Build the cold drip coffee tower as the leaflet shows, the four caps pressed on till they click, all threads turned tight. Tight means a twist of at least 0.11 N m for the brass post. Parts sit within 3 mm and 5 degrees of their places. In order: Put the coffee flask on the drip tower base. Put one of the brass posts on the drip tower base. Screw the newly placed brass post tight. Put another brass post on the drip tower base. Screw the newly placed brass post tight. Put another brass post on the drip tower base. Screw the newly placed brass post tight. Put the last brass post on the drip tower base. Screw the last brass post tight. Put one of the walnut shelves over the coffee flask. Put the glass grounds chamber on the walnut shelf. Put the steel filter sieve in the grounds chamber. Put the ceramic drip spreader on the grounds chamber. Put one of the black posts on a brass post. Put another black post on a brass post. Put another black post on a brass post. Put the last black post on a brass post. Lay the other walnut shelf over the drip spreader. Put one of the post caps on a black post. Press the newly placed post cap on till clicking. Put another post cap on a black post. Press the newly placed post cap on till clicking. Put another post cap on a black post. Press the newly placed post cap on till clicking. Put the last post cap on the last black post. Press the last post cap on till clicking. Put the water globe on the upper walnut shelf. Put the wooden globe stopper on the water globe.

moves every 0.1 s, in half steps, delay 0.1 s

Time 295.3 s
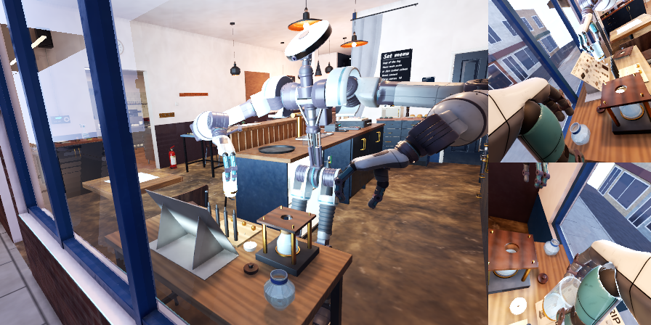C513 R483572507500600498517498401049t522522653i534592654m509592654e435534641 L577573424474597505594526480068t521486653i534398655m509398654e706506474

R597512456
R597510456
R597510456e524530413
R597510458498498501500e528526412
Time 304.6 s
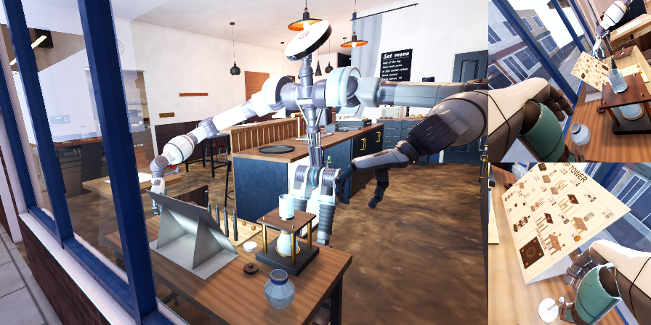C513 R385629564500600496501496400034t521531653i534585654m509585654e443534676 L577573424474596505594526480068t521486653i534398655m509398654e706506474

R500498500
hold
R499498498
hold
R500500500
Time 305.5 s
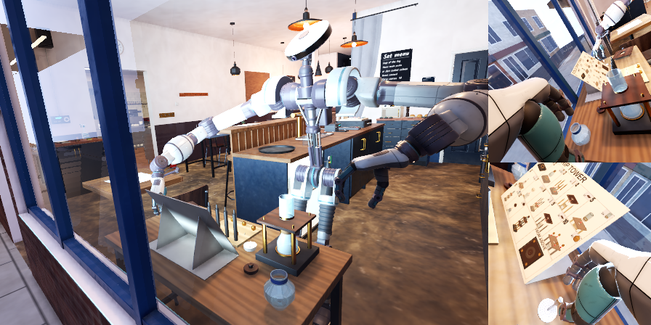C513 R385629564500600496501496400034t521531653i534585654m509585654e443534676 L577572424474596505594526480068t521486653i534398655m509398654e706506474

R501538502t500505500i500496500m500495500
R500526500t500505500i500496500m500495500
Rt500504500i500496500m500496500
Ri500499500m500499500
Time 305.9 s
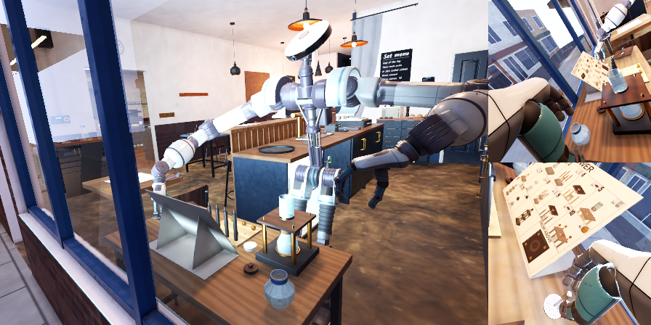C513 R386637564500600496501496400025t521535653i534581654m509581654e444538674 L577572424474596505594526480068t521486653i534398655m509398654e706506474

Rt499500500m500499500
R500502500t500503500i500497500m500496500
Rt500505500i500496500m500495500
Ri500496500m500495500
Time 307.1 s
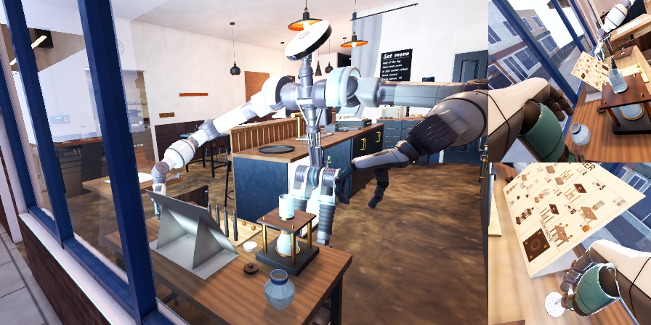C513 R386637564500600496501496400001t522546654i534569655m509567655e444538674 L577572424474596505594526480068t521486653i534398655m509398654e706506474

Rt501509497m500499498
Ri499497499m500497499
Ri499496499
Ri499495499
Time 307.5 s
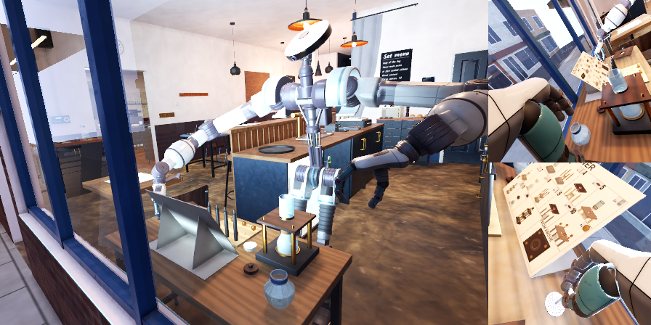C513 R386637564500600496501496400000t522548653i534570654m509567654e444538674 L577573424474596505594526480068t521486653i534398655m509398654e706506474

hold
hold
hold
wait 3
R501502502
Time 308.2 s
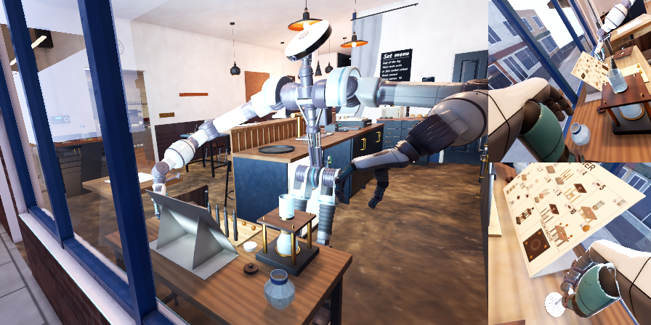C513 R386637564500600496501496400000t522548653i534569655m509567654e444538674 L577573424474596505594526480068t521486653i534398655m509398654e706506474

hold
hold
hold
R500472500
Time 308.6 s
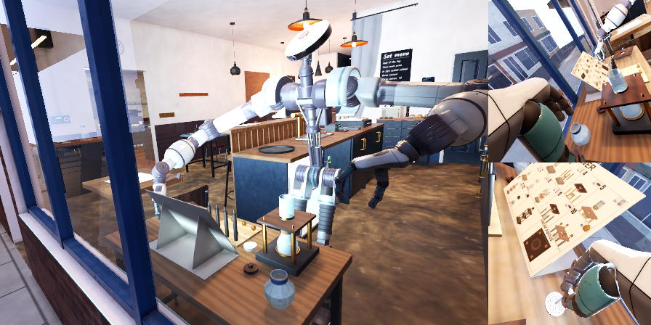C513 R386637564500600496501496400000t522548653i534569655m509567654e444538674 L577573424474596505594526480068t521486653i534398655m509398654e706506474

R500442500
R501412498
R505402497e493446527
R512394493e493442527
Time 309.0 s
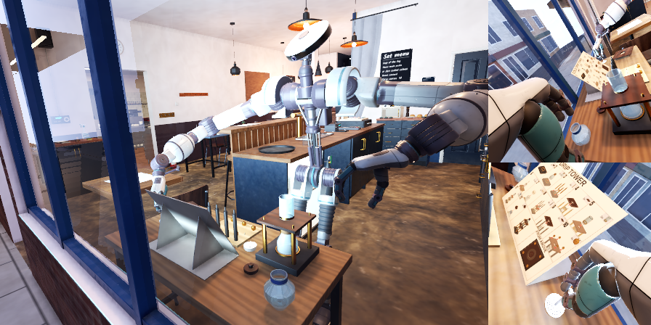C513 R386624564500600496501496400000t522548653i534569655m509567655e443533678 L577572424474596505594526480068t521486653i534398655m509398654e706506474

R527400487
R547414474
R563428466
R578446457
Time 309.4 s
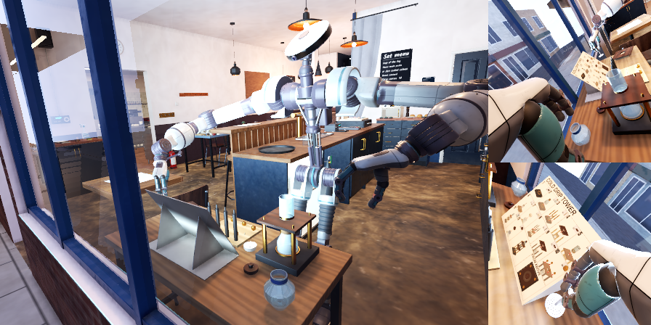C513 R396602559500600496501496400000t522548653i534569655m509567655e442520684 L577573424474596505594526480068t521486653i534398655m509398654e706506474

R588462454
R592472451498498499500
R591474450
R590474452e494500486
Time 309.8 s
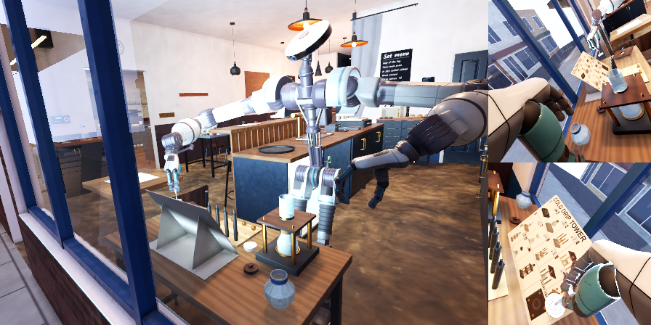C513 R413595550499600495502495400000t522548653i534569655m509567655e442519685 L577573424474596505594526480068t521486653i534398655m509398654e706506474

R592474453e491502479
R592474451e492510475
R592476451501498498500e492516469
R592474451
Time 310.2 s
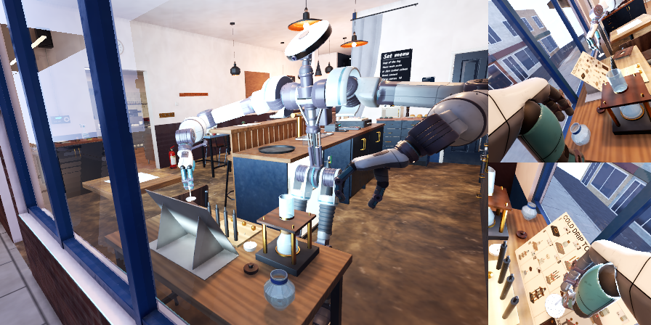C513 R433589539500600495502495400000t522548653i534569655m509567655e441520681 L577572424474596505594526480068t521486653i534398655m509398654e706506474

R592476453
R592476451
R591474450498498499500
R592476451
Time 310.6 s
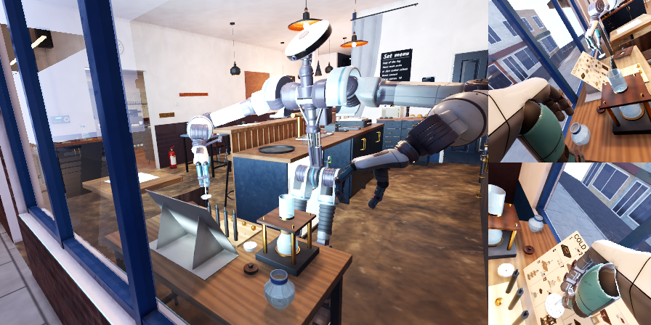C513 R453584528500600495503495400000t522548653i534569655m509567655e439526672 L577573424474596505594526480068t521486653i534398655m509398654e706506474

R592476453e491528435
R592474453e491526427
R591474450500498500500
R592474451
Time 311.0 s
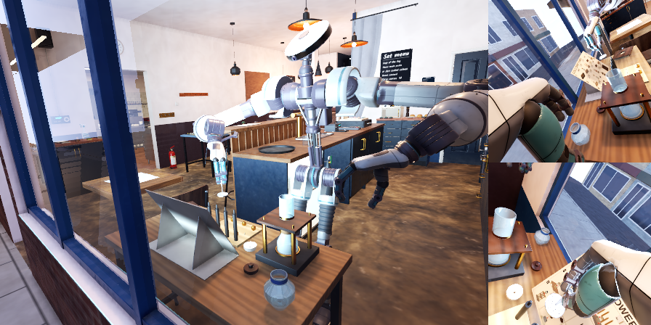C513 R475578516500600495504495400000t522548653i534569655m509567655e436534653 L577572424474596505594526480068t521486653i534398655m509398654e706506474

R592474451
R592476451
R592476451e509524401
R592474453500498500500e512518397
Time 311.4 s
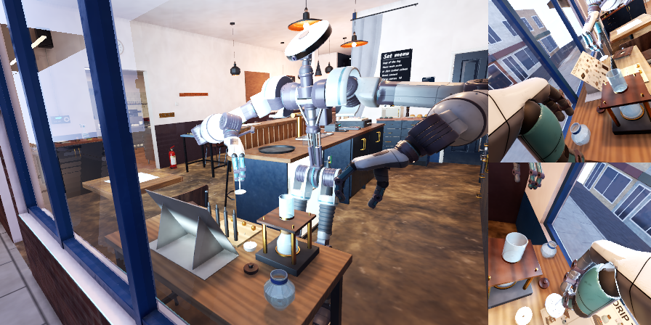C513 R493573507500600495504495400000t522548653i534569655m509567655e437540638 L577573424474597505594526480068t521486653i534398655m509398654e706506474

R592474453e517518395
R592476451e522518392
R592474451
R591472450
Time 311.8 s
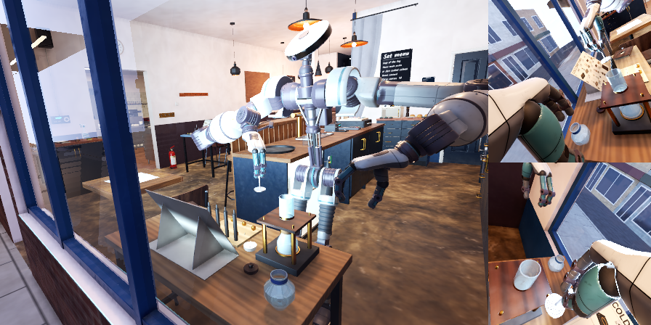C513 R513568496500600495505495400000t522548653i534569655m509567655e440544615 L577573424474597505594526480068t521486653i534398655m509398654e706506474

R589478454
R580484460500498500500
R563494468
R539510480t501505499m499497498e520506464
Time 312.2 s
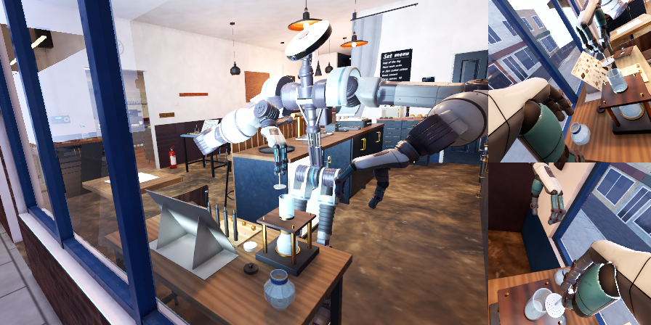C513 R531563486500600496505496400000t522548653i534569655m509567655e448546593 L577573424474597505594526480068t521486653i534398655m509398654e706506474

R519522493
R504526499
R500528500
R498518499
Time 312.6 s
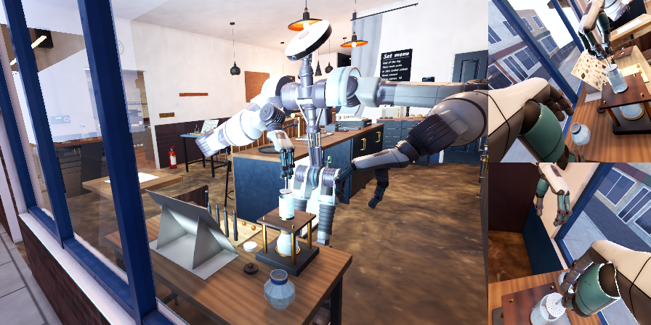C513 R535568485500600496505496400000t522547653i534569655m508566654e452548588 L577573424474596505594526480068t521486653i534398655m509398654e706506474

hold
hold
hold
R502506501
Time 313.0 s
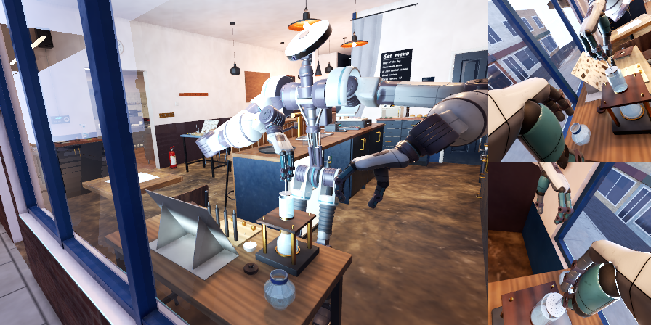C513 R535569484500600495505495400000t522547653i534569655m508566653e452549589 L577573424474596505594526480068t521486653i534398655m509398654e706506474

R504510501
R504512499
R502510499t501506498m500499500
R500508500
